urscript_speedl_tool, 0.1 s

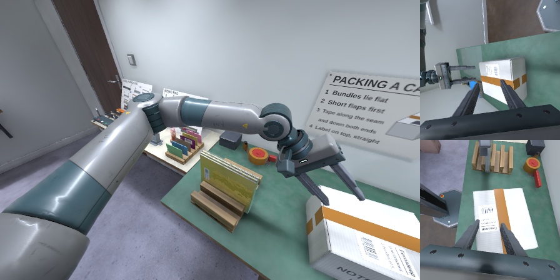R 515 391 119, -33 90 27, 63 -1 77, 60. L 325 333 212, 69 65 -32, -59 76 27, 60. Base. Camera 636, 0 59 81, 100 0 0

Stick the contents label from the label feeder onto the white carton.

speedl(in_tool([-0.049, 0.021, -0.106, 0.00, 0.00, 0.00]), a=5) # right
rq_move(135) # right
speedl(in_tool([0.000, 0.000, 0.000, 0.00, 0.00, 0.00]), a=5) # left
rq_move(135) # left
set_base([0.000, 0.000, 0.00])
